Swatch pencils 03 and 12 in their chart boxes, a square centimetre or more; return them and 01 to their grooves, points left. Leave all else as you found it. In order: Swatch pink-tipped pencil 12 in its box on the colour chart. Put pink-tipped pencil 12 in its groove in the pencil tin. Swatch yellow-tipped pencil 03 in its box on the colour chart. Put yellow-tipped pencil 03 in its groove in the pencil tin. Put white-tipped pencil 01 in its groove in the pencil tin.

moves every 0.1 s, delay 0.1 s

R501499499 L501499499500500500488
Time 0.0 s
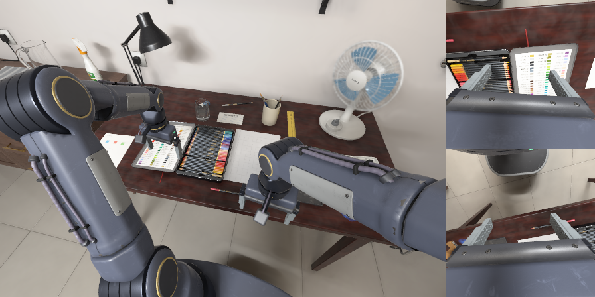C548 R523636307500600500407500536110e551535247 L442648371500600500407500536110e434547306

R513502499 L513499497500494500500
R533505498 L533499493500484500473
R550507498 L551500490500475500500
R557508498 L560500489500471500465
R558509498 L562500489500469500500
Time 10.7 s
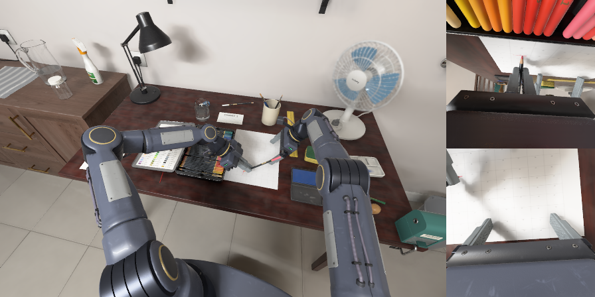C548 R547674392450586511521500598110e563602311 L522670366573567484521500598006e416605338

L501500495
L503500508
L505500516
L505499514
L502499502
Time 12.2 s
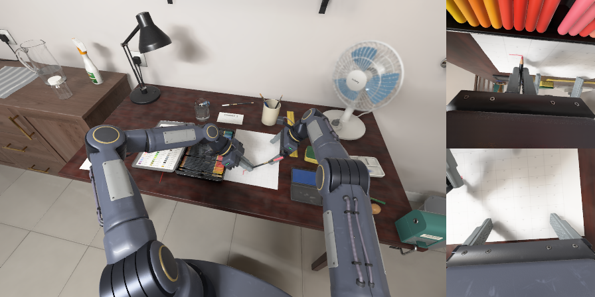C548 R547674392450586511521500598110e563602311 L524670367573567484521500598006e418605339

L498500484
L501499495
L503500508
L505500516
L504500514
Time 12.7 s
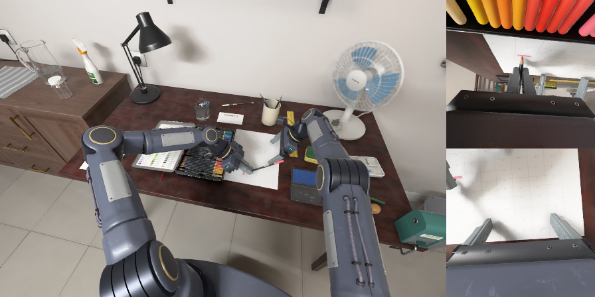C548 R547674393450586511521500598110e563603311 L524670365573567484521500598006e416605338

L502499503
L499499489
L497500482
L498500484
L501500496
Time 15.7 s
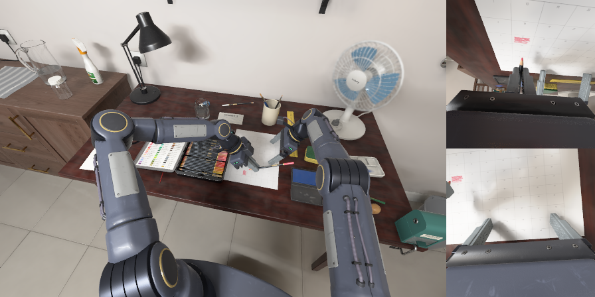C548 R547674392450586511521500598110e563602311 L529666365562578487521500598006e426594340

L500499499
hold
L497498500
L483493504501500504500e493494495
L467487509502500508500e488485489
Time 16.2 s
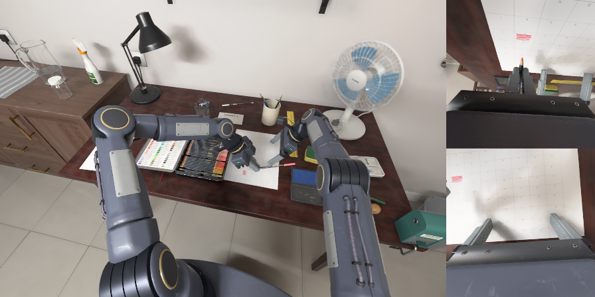C548 R547674392450586511521500598110e563602311 L528665365560579487521500598006e428590340

L454488513502500511500e487480486
L447492516503500513500e487481485
L445496516503500514500
L445497516503499514500
L444497516503499514500
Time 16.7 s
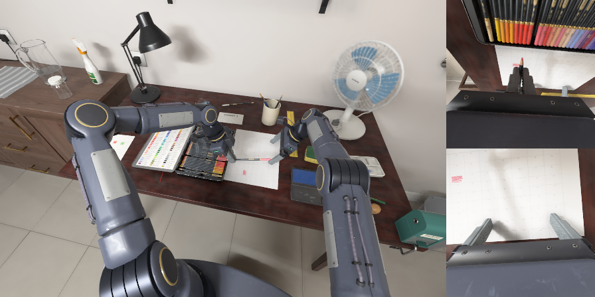C548 R547673392450586511521500598110e563602311 L503661372541591491521500598006e422581333

L444498516503500513500
L444498517502500513500
L445499516502500514500e494495493
L449504515503500513500
L457509512503500511500
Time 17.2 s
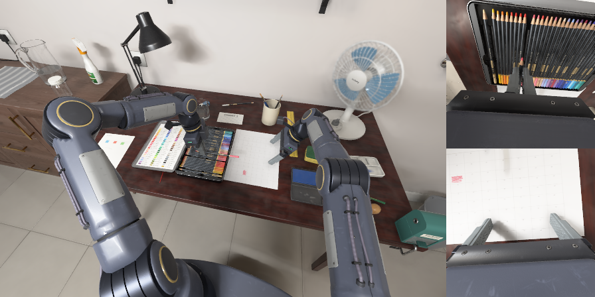C548 R547674392450586511521500598110e563602311 L474660381519598496520500598006e418575326

L474507507502500507500
L491502502
hold
hold
L498506500
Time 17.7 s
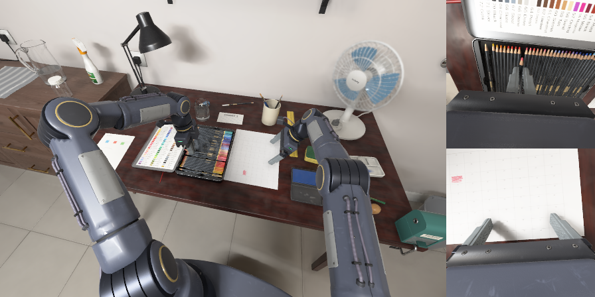C548 R547674392450586511521500598110e563602311 L465663384511599498520500598006e417574326

L496512501500501500500
L496513501
L499510500
L500507499
L501504498500500500510
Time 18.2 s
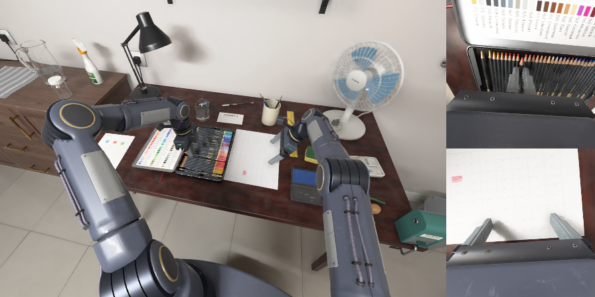C548 R547674392451586511521500598110e563602311 L463669385511599498521500598006e416577327

L500501499500500500509
hold
hold
L501499499
hold
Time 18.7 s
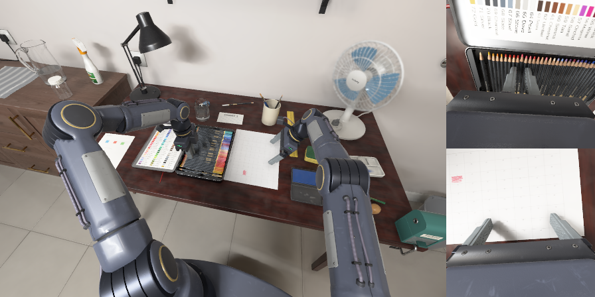C548 R547674392451586511521500598110e563602311 L463669385511599498521500598015e416578328

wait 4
R498484497 L500484497500498498500
R494467496 L500470494499496495503
R486454493 L498467489498493490500
R481454490 L497476485498491486505
R477455488 L496485481499490485500
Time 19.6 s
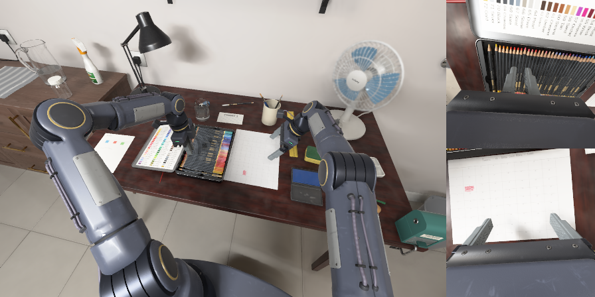C548 R544663391451586511521500598110e561593309 L463660383519598497515500599015e413573322

R475457488 L495489479499489484500e474497473
R474458487e482471487 L494492478499489484503e473500471
R474459488 L493495478500490484505
R474461488 L494496477501490484500
R477466489 L493497478501490484500
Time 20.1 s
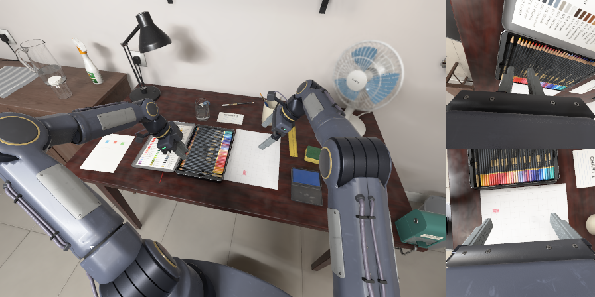C548 R531640386451587511521499598110e553575302 L460655372546589502496500600025e401571307

R487479492 L493498478502490484500
L493499478502489484504
R500499499 L493501479503489485500
L492502479504489484500
R500499499 L492503480504490485500
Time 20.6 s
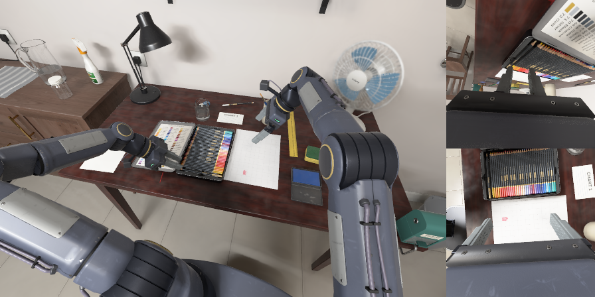C548 R525631383451587511521500598110e550570299 L456655362567572516477500597029e389574289

L492505481505490485500
L493508482506490485500
L493510483506489485500
L494513488506489486500
L496517491507490487500
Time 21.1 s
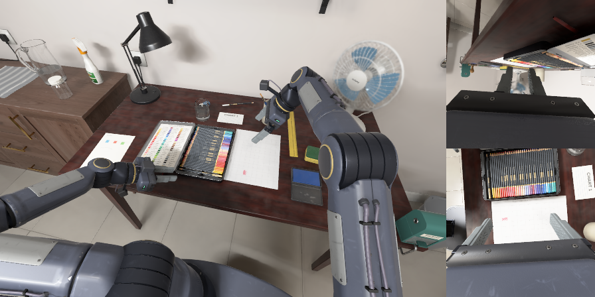C548 R525631383451586511521500598110e550570299 L452658353579550536459500591029e377592269

L498520495505493491500
L500520497503496495500
L500513499501498498500
L501505499
hold
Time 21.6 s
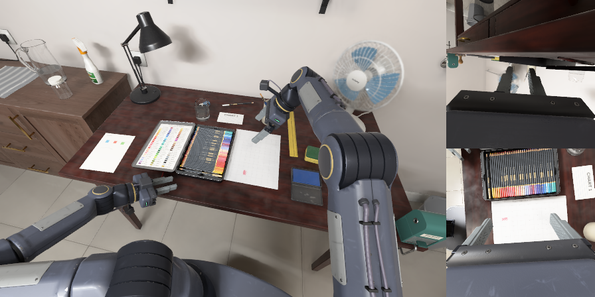C548 R525631383451586511521500598110e550570299 L451667351580534549448500586029e373614258

hold
L500499499
hold
R501499498
R502499498
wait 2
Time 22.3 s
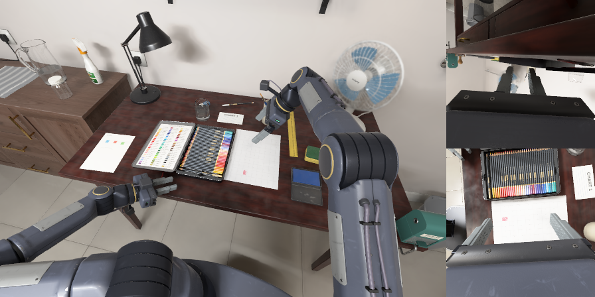C548 R525631383451586511521500598110e550570299 L451668351580535549448500585029e373614258

hold
L500483500500502501500
L500469500499505503500
L500471500497509506500
R498500496500500499484 L500484501496513509500
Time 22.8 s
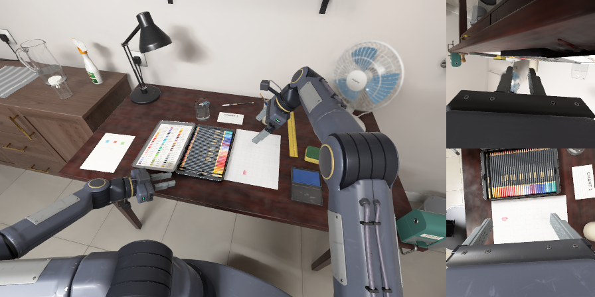C548 R526631383451586511521500598110e550570299 L451660351581538544452500588029e373607259

R485505486499500496500 L499489503496515511500
R470510475498500492465 L498491503496516511500
R461513467498500489500 L497492504496516511500
R460514465498500487469 L496493505497515511500
R459515464497500487500 L496494506498515512500
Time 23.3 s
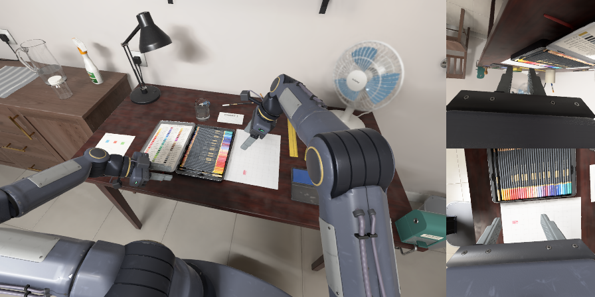C548 R513636373462592509521500598068e541563293 L449655353581556518478500598029e378589274

R459515464497500488477 L496495507499516512500
R458515464497500488500 L496496508499516512500
R459514465497500488479e455501479 L495496508500515512500
R459514465497500488500e455506479 L495497508501515512500
R458515464497500488500 L494497509502516512500
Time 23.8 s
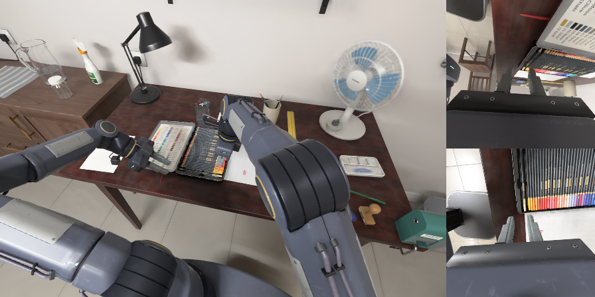C548 R491644355483599504521500598021e520559282 L447653357569572496506500600029e384582289

R460516466498500488500 L494498510502515512500
R460519466498500488500 L494498511502516512500
R467526471498500489500 L494499510503516512500
R477530478497500490500 L494499511504515511500
R488521488498500494500 L494498511505515511500
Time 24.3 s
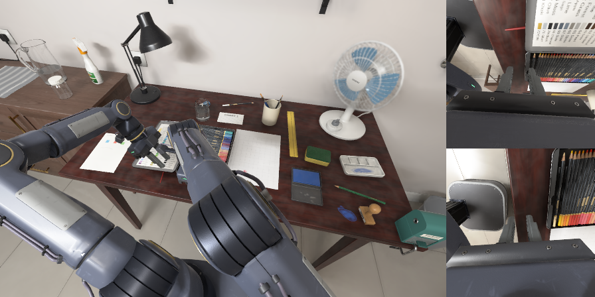C548 R472655339504600500521500598021e500566272 L443653363549585482534500594029e391579301

R496508495 L493499512506516511500
L493499512506516511500
L494499512506515511500
L494499512507515510500
L493499512508516509500
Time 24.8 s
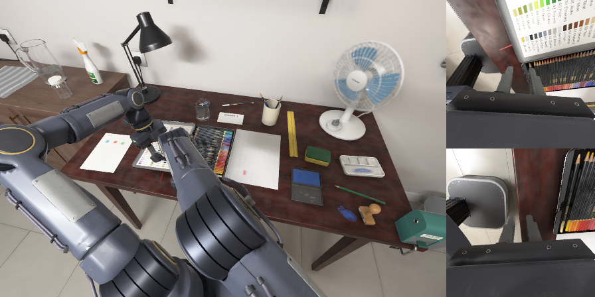C548 R470659337508600498521500598021e495571272 L440653370526594481558500581029e397578309

L493499513508516509500
L494499514509516509500
L495499514509515508500e504500505
L494498514510515508500e502501503
L494498516510515507500
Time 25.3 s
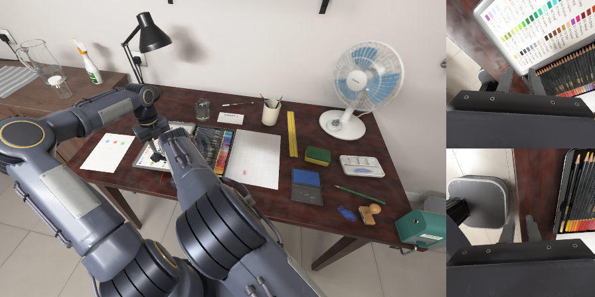C548 R470659337508600498521500598021e495571272 L436653377507599491579500561029e401577313

L495498516509513506500
L497498510505508503500
L499499503502503501500
hold
hold
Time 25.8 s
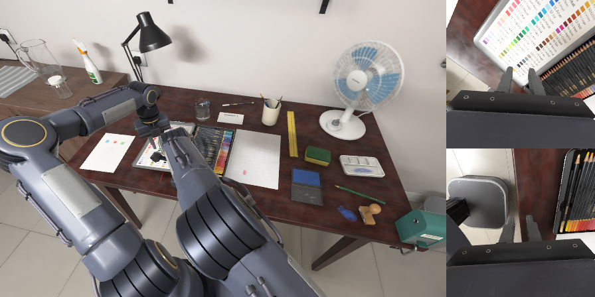C548 R470659337508600498521500598021e495571272 L434652383500600500588500548029e401577314

hold
B501506500
B502517500
B504530500
B506542500
L500499499 B508552500
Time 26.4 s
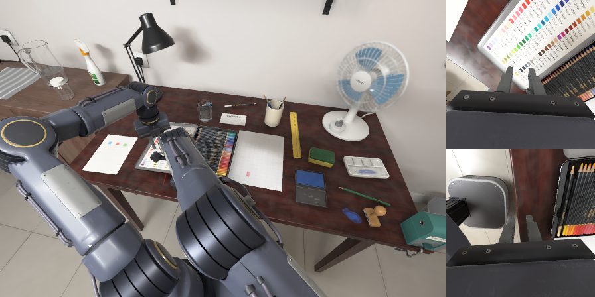C548 R469659337508600498521500598021e495571272 L434652383500600500587500549029e401577314

B509559500
B509564500
B509566500
B509565500
B509563500
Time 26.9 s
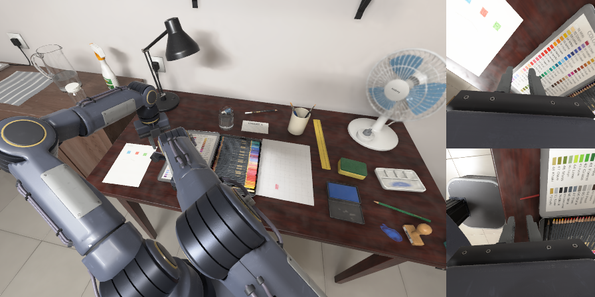C548 R470659337508600498521500598021e496571272 L434652383500600500587500549029e402577313

B509559500
B507551500
B506541500
B504531500
B502517500
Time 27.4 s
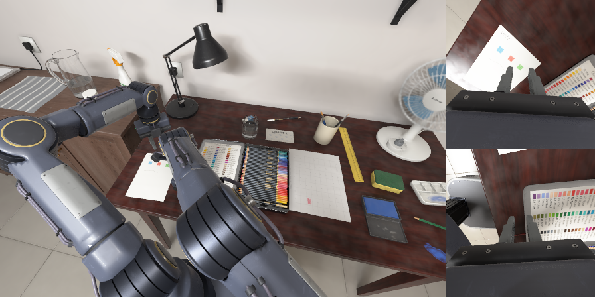C548 R470659337508600498521500598021e496570271 L435652382500600500587500549029e402576313

hold
hold
hold
hold
hold
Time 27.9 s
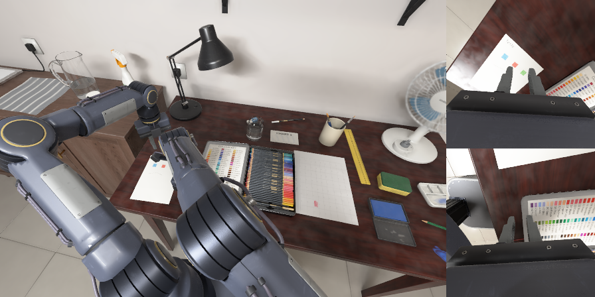C548 R470659337508600498521500598021e495570272 L434652383500600500587500549029e401576314

hold
hold
R503518499500500500494
R504535499
R504537499
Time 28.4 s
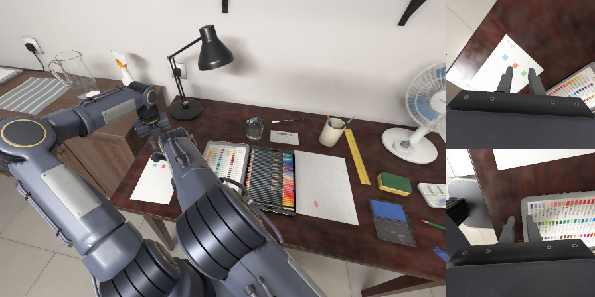C548 R470661337508600498521500598021e495571272 L434652383500600500587500549029e401576314

R502525499
R501515499
R501508499
hold
hold
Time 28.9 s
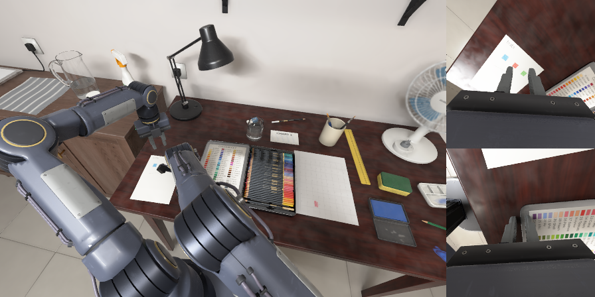C548 R471674337508600498521500598015e493577275 L434652383500600500587500549029e401576313

hold
R501500499
R501499500500500500485
hold
hold
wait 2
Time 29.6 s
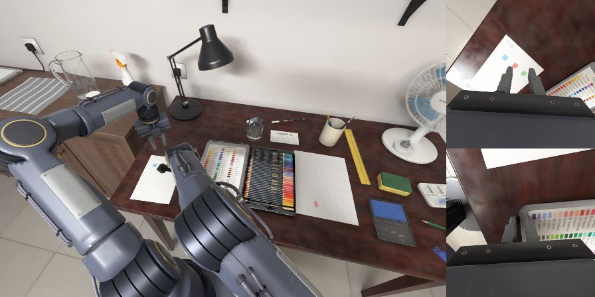C548 R471674338508600498521500598015e493577275 L434652383500600500587500549029e401576314

hold
R500499499
R500496499501500502500
R500493499501500504500
R500490499502500507500
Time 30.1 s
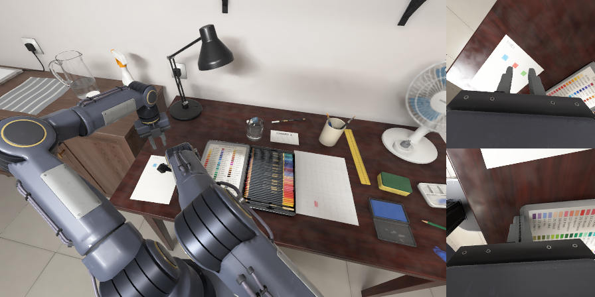C548 R471673338507600498521500598001e494576275 L434652383500600500587500549029e401576313

R500487498502500508500
R501485498502500509500
R501486499502500509500
R501491499
R501496499
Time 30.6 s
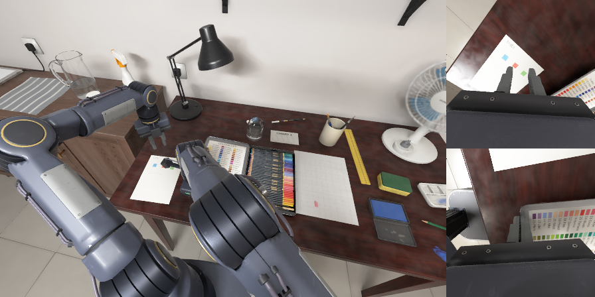C548 R471667337492600502521500598001e500567274 L434652383500600500587500549029e401576313

hold
hold
R501493499501500504500
R502487499502500508500
R504481498503500512500
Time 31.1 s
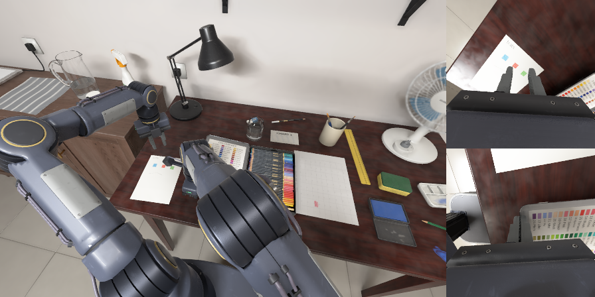C548 R471665338487599503521500598001e502566274 L434652383500600500587500549029e402576313

R506477498503500515500
R508474497503500517500
R510474497504500518500
R511475496504500518500
R513476496504500517500
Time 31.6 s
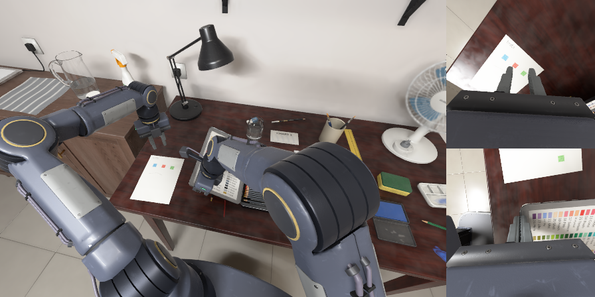C548 R474653337458590509521500598001e521553274 L434652383500600500587500549029e401576313

R514478496503500517500
R515478496503500517500
R517479496504501517500
R518481495504501517500
R520482494503500517500e546502501
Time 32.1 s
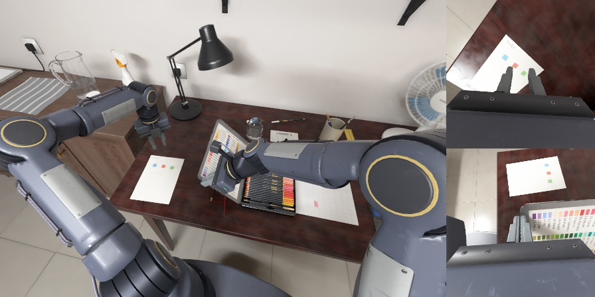C548 R481642335432571515521499598001e548547276 L434652383500600500587500549029e401576313

R521483494503500517500e543505501
R522485494503500517500e540508501
R522486494503500518500
R523488494503500517500
R524490494504500517500
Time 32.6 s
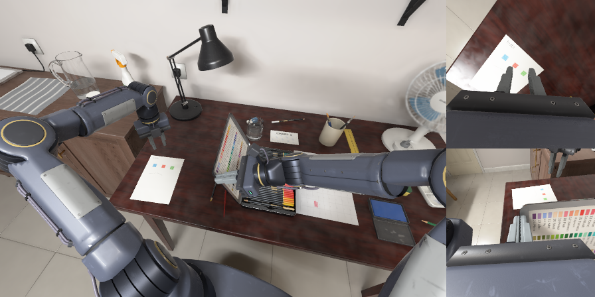C548 R492634333412544519521500598001e572551277 L434652383500600500587500549029e401577313

R524492494504500517500
R525493494503500517500
R525495493503500517500
R525497493503500516500
R521499494503500513500
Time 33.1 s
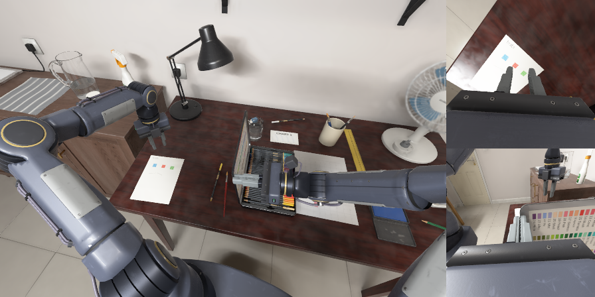C548 R504630330403512521521500598001e588559278 L434652383500600500587500549029e401577313

R515500495502500509500
R508501497501500505500
R503501498
hold
hold
L508500493500489500500
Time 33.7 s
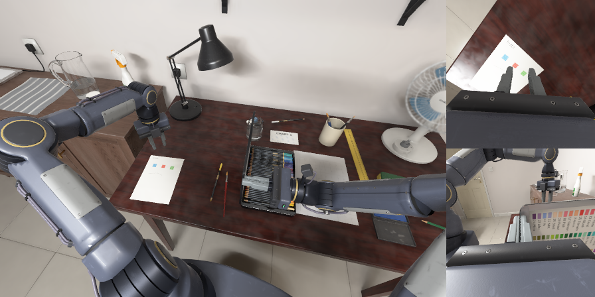C548 R510630329402499521521500598001e594566280 L434652383500600500587500549029e401577313

L516501487500479500500
L520501485500474500500
L520502485500473500500
L519502485500474500500
L519502484500474500500e506491498
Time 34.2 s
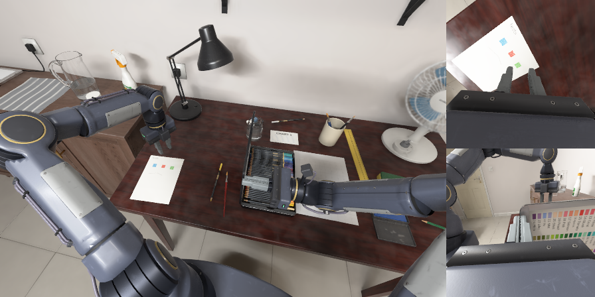C548 R510630329402499521521500598001e594566280 L441653378500600500566500575029e404572312

L519501484500474500500e506492498
L519502485500473500500
L519502485500474500500
L520501485500474500500
L519501484500474500500
